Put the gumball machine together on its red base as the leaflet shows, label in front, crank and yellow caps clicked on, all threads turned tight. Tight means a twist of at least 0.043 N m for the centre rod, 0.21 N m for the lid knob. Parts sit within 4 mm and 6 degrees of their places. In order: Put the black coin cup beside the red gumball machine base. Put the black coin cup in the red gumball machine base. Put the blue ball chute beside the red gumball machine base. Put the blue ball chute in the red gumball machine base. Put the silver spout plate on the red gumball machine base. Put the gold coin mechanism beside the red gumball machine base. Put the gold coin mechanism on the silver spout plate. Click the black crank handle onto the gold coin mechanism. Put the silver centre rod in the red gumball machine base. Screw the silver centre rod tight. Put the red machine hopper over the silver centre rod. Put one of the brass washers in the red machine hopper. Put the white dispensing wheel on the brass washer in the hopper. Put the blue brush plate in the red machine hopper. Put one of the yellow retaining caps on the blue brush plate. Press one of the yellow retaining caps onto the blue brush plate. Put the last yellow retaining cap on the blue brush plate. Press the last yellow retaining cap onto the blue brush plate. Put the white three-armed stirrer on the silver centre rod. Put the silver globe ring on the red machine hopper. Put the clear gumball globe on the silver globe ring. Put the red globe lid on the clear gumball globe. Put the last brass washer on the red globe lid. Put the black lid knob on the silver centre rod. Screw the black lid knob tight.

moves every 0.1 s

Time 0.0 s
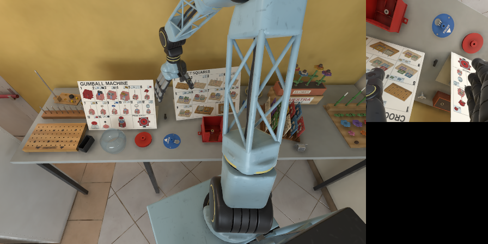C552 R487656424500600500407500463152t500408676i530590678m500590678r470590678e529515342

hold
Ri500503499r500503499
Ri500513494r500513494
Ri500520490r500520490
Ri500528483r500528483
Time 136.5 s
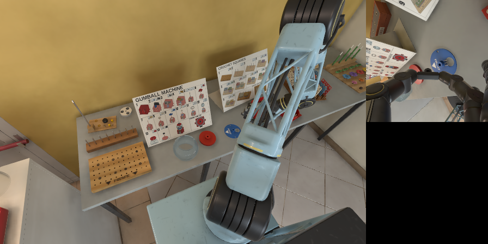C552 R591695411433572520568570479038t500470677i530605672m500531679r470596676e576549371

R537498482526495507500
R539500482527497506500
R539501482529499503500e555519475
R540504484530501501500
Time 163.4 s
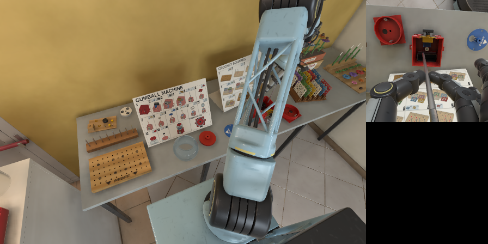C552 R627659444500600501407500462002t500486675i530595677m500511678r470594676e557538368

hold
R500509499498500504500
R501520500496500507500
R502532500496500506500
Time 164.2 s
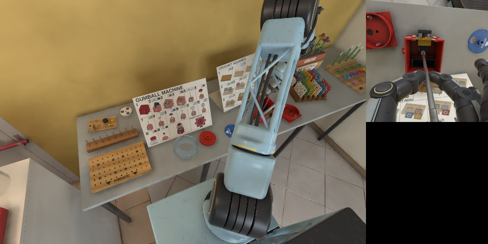C552 R627676444493600496408492462002t500486675i530595677m500511678r470594676e563547375

hold
R499499500
hold
hold
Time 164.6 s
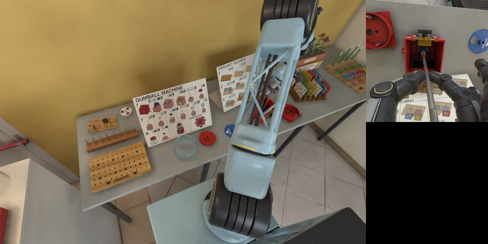C552 R627676444493600496408492462002t500486675i530595677m500511678r470594676e563548375

hold
R499501500
R499503500
R499506500
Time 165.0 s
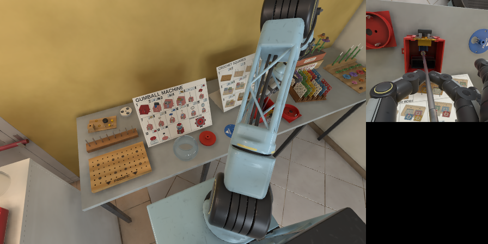C552 R627677444493600496408492462002t500486675i530595677m500511678r470594676e563548375

R500507500
R500505500
hold
hold
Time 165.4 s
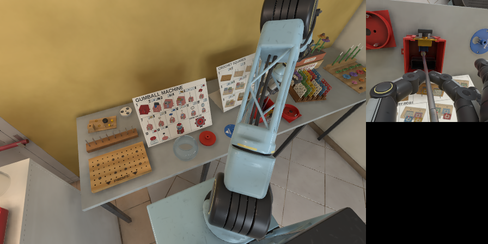C552 R627679444493600496408492462002t500486675i530595677m500511678r470594676e563549376

hold
R500503499
R501506499
R501505500
hold
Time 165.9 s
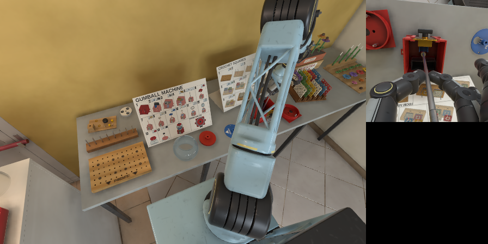C552 R627681445493600496408492462002t500486675i530595677m500511678r470594676e564550376

hold
R501500498500521500500
R500500498500542500500m500480491e488501505
R500500498500552500500
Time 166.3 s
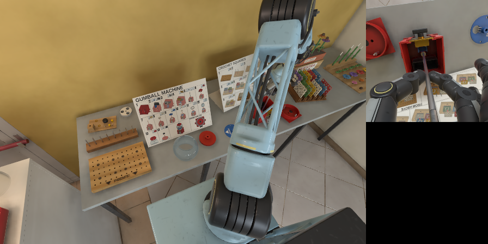C552 R627681445492600499401492489002t500486675i530595677m500511678r470594676e562550377

R500500498500552500500
R500500498500552500500e481502507
R499500498499552500500
R499500498499551500500
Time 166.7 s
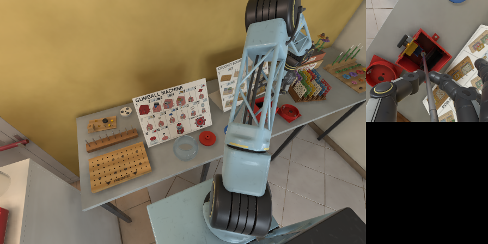C552 R627681444493600505420492559002t500486675i530595677m500511678r470594676e554551380

R499501498500550500500e478505508
R499501498500550500500
R498500499499549500500
R498501499499548500500e475510510
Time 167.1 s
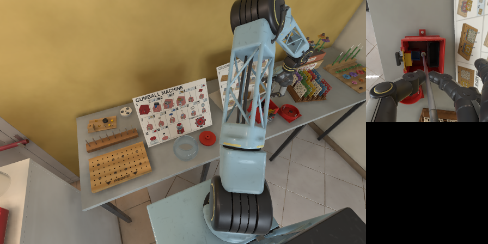C552 R627681444498600508477492597002t500486675i530595677m500511678r470594676e546553383

R498501499499547500500
R498501499499546499500
R498501499500546500500e475515511
R498501500500546500500
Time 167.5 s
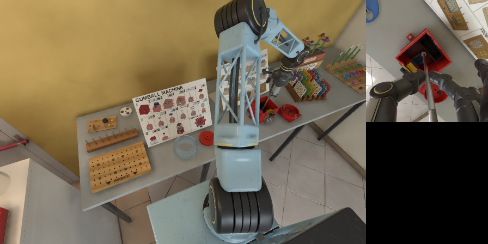C552 R627681444503600508542492590002t500486675i530595677m500511678r470594676e536558387

R498501500499545500500
R499501500499544500500e479521512
R499501501499543500500
R499501501499543499500
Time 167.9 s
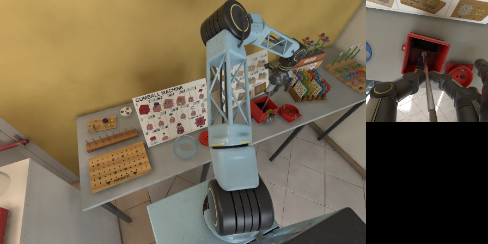C552 R627680444507600504587492548002t500486675i530595677m500511678r470594676e528566392

R499501501500544500500e485522510
R499501501500544500500
R500501501500544500500
R500501501499543500500e491522509
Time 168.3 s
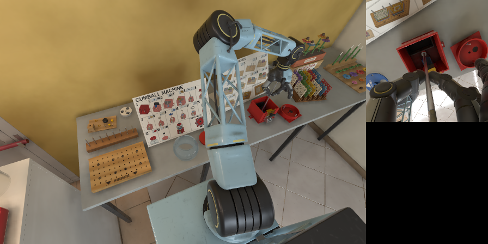C552 R627680444508600500599492488002t500486675i530595677m500511678r470594676e523574396

R500501501499543500500
R501501501499543500500
R501501501500544500500e499519507
R502501501500544500500
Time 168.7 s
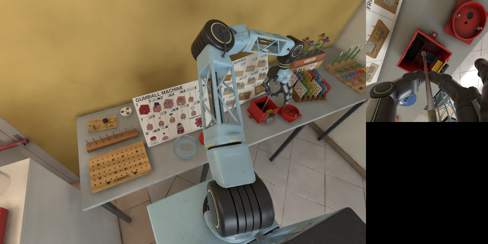C552 R626680444506600495573492433002t500486675i530595677m500511678r470594676e521582399

R501501501500544500500e502520507
R502501500500544500500
R502501500500544500500
R502501500499545500500e506515505
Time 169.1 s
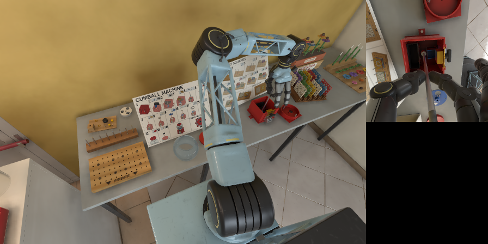C552 R626680444502600493520492402002t500486675i530595677m500511678r470594676e522588401

R503501500499545500500
R503501500499545500500
R502501499500545500500e506510503
R503501499500533500500
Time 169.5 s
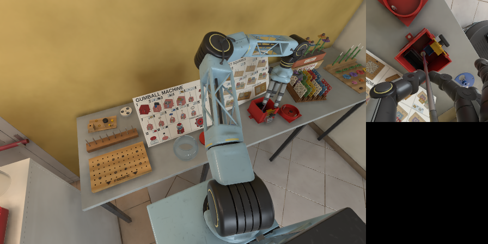C552 R626681445497600492457492410002t500486675i530595677m500511678r470594676e524593403

R502500499500515500500
hold
hold
R502495499501490499500t500507497m500487494
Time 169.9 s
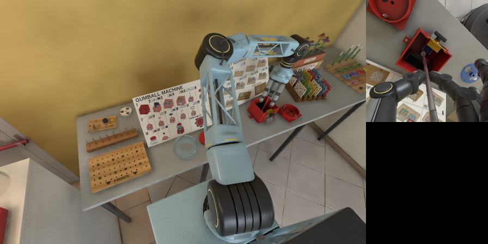C552 R626680445496600493446492416002t500486675i530595677m500511678r470594676e525594403

R502490498502479499500t500502500m500497499e496489497
R501486498502468499500t500499500m500500499e495486496
R501485499502461500500m500500499e496484495
R499487500501457500500t500500499m500500499e496482494
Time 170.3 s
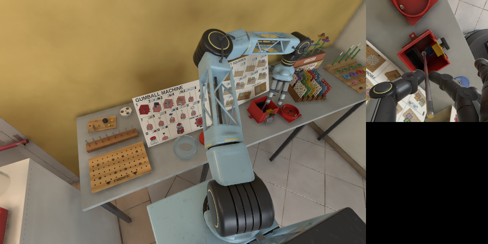C552 R627676444499600495483494402006t500484676i530595677m500513678r470594676e523589401

R499488500501456500500t500500499m500501500e496480493
R499489499502457500500t500497499i500504498m500504500r500504498e498480493
R500489499502457501500t500494500i500515492m500507500r500513493e500479492
R500489499501457501500t500493500i500519489m500505500r500522488e502479492
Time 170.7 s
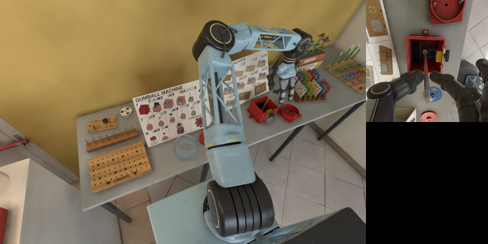C552 R627672444502600497544496410012t500481675i530599674m500516678r470598674e522581399

R500488500501456501500t500496500i500518489e503477491
R499489500501456501500t500499500i500515489r500512492e505477491
R500489499501456501500i500511491r500510492e507477490
R500489500501455501500i500507494r500508493e508478490
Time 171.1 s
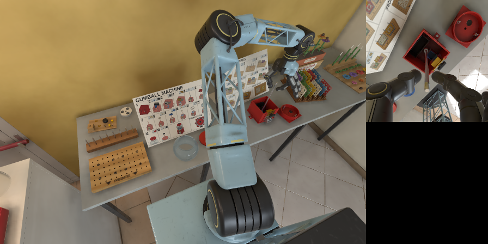C552 R627667444502600499589498454018t500478675i530620661m500519678r470618662e525571395

R500489500501455502500i500504496r500506495e510479490
R500489500501455502500e512480490
R500492499500455501500t500501501r500502499
R500496500500454500500i500501499
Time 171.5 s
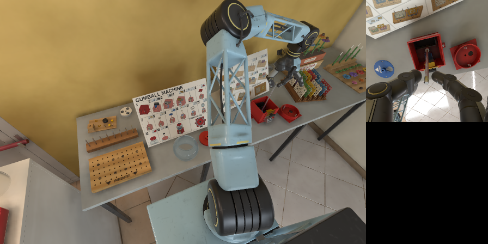C552 R627663444500600500598500518018t500478675i530624657m500519678r470625657e529563390

R500499500500454500500e511485491
R500499500500453500500
R500499500500453500500e511486491
R500499500501453500500
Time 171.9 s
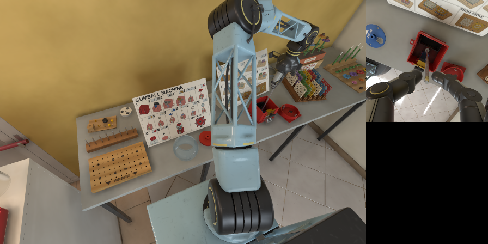C552 R627663444500600500566500575017t500479676i530624657m500519678r470625657e533556386

R500500500501454500500e512487491
R500500500500454500500
R500499500500454500500
R499499500500453500500e514487490
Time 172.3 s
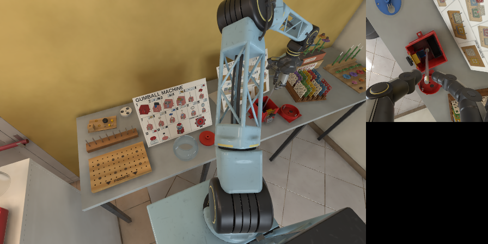C552 R627663444500600500505500600017t500479676i530624657m500519678r470625657e539550382

R500499499500453500500
R499500500500452500500e514489490
R500500500500452500500
R501500500501451500500e515490490
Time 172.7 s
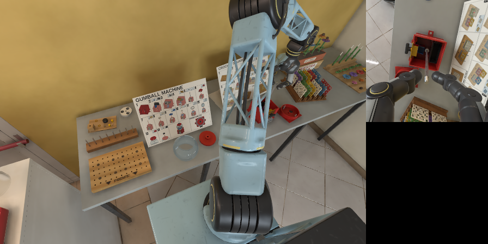C552 R627663444500600500440501580017t500479676i530624657m500519678r470625657e545546378

R500499500501451501500
R500499500500452501500
R500499500500452500500
R500499500501451500500e514492489
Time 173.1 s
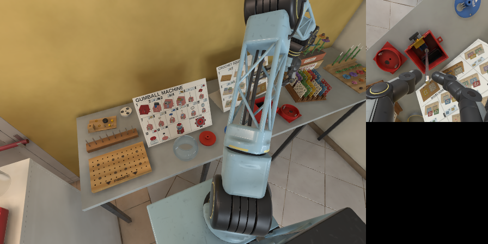C552 R627663444500600500402500522017t500479676i530624657m500519678r470625657e552542373

R499499500501451500500
R499500500500456500500
R500500500500473500500
hold
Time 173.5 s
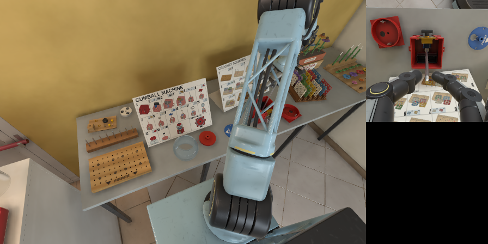C552 R627663444500600500407500464017t500479676i530624657m500519678r470625657e557539369

hold
hold
hold
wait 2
R500500499
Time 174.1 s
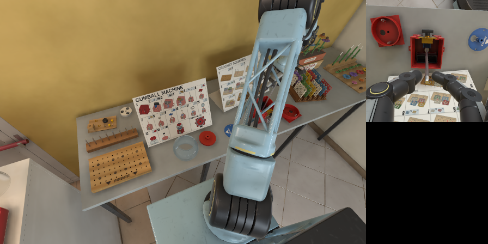C552 R627663444500600500407500464017t500479676i530624657m500519678r470625657e557539369

hold
hold
Rt500501500
Rt500505500m500496500
Rt500506500m500495500
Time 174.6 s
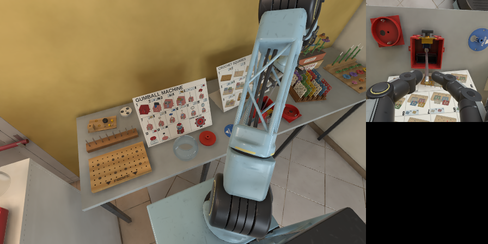C552 R627663444500600500407500464013t500481676i530624657m500517678r470625657e557539369

Rt500506500
Rt500506500m500495500
Rt500503500m500495500
Rt500500499m500499500
Rt500506497i500499502m500493497r500499501
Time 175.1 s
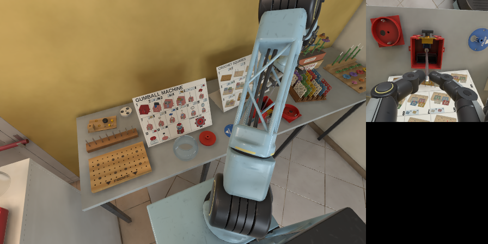C552 R627663444500600500407500464005t500485677i530624657m500513679r470625657e557539369

Rt500511495i500496504m500486493r500495504
Rt500514494i500493506m500482491r500491508
Ri500493506
R499500500500512500500i500492506r500492506
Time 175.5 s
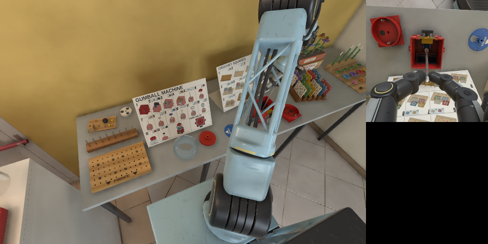C552 R627663444500600500407500464003t500486676i530619662m500512677r470618663e557539369

R499500500500531500500i500492506r500492506
R499500501500544500500i500492506r500492506e483507511
R499500501500548500500i500492505r500492505
R499500501499548500500i500492505r500496503
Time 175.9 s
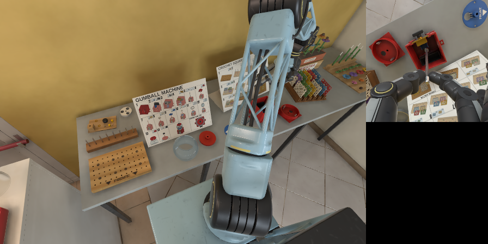C552 R627663444500600500401500517002t500486676i530609669m500512677r470609670e552541373

R499500501499548500500i500492504e483510512
R500500501500548500500i500492504r500498501
R499500501500549499500i500493503r500500499
R500500500500549500500i500493503e483512512
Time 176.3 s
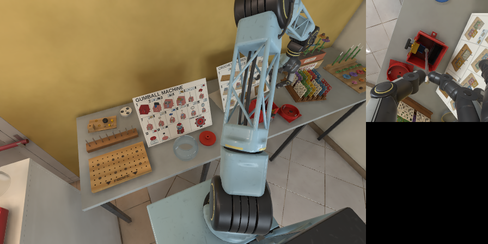C552 R627663444500600500436500577002t500486676i530600674m500512677r470603674e546545377

R500500501499548500500
R500500501499547500500
R500500500500547500500
R500500500500547500500e485513511
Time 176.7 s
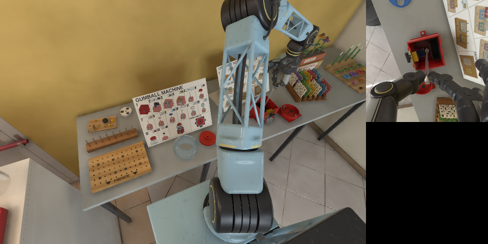C552 R627663444500600500499500600002t500486676i530595676m500512677r470602674e540550382

R500500500499546500500
R500500500499546500500
R500500500500547500500e487515510
R500500500500547500500
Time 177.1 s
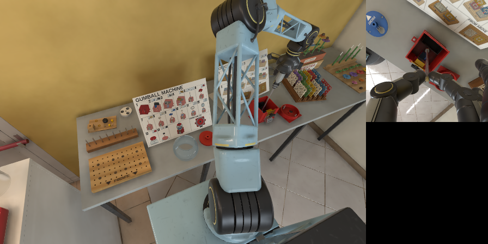C552 R626663445500600500562500579002t500486676i530595676m500512677r470602674e534556386

R500500500499546500500
R500500500499546500500e489515510
R500500500500547500500
R500500500500546500500e489517509
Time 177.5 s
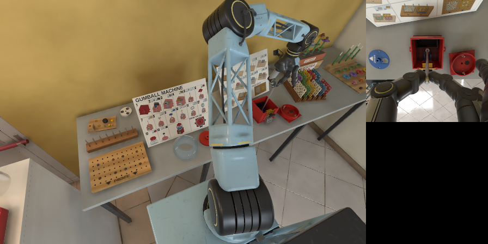C552 R626664445500600500597500523002t500486675i530595676m500512677r470602674e529562390

R501500499500546500500
R500500500499545500500
R500500500499545500500e492515508
R500501499500545500500
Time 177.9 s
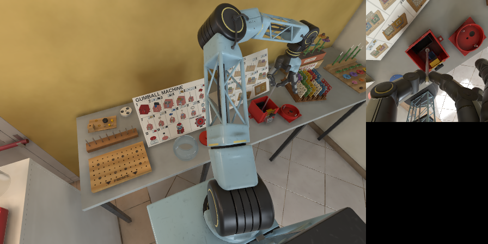C552 R626663445500600500591500459002t500486676i530595676m500512677r470602674e526569394

R500500500500545500500e493515507
R500500499500544500500
R500500500499544500500e494517507
R500500500499545500500
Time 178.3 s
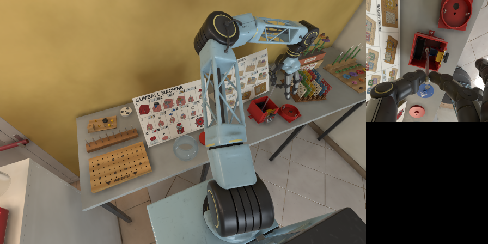C552 R626663444500600500549500413002t500486676i530595676m500512677r470602674e523575396

R500500500500545500500
R500500499500545500500e496514505
R500500499500544500500
R500500500500544500500e496514505
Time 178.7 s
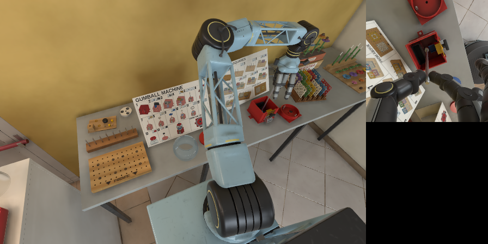C552 R627663444500600500486500401002t500487675i530595676m500512677r470602674e521581398

R500500500500543500500
R500500500500532500500
R500500500500516500500
hold
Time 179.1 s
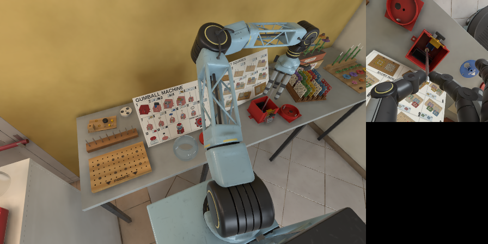C552 R627663444500600500444500417002t500487675i530595676m500512677r470602674e520584399

hold
R500500500500497500500t500511495m500483493r500506497e500503501
R500500500500490500500t500506498m500492497r500503498e500500500
R500500500500480500500t500499500m500499500r500499500
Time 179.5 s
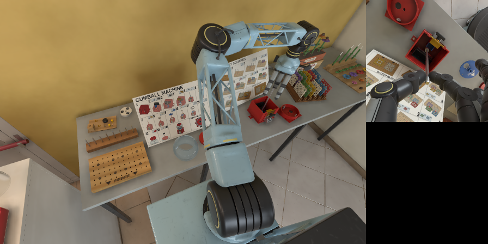C552 R627663444500600500449500414003t500486675i530595676m500512677r470605672e520584400

R500500500500469500500m500501500r500496502e502491497
R499500500500461500500t500499500r500499501
R499500500500457500500t500499500m500501500e503489496
R500500500500455500500t500498500i500504498m500501500r500503499
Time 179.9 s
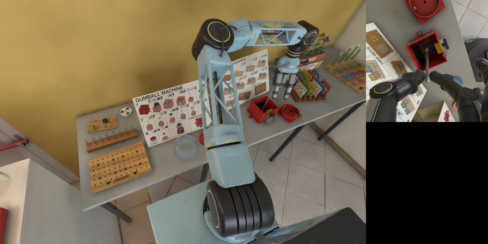C552 R626664445500600500498500400007t500485676i530595676m500514678r470603673e521580398

R500500500501455500500t500494500i500508496m500505500r500505497e504487495
R500499500501455500500i500518490r500513491
R500499499500455500500i500520488r500511493e505487495
R500500499500455500500i500518488m500501500r500513490
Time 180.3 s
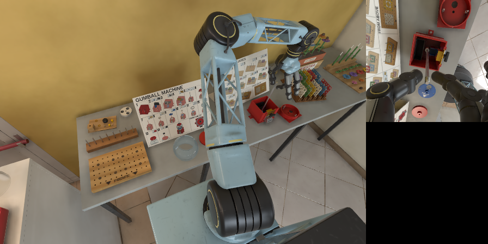C552 R627663444500600500559500419016t500479676i530611667m500519678r470613667e523574396

R500500500500455500500i500512491r500511491e506486494
R499499500500455500500i500507494
R499499500500455500500r500505495e506486493
R500499500501455500500i500502498
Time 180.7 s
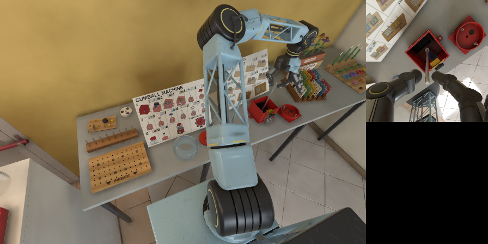C552 R626664445500600500596500471017t500479676i530623658m500519678r470623658e526568393

R500500500501455500500r500502498e508486493
R500499499500455500500i500501499r500503497
R499500500500455500500r500503497
R500499500500455500500r500505496e510486492
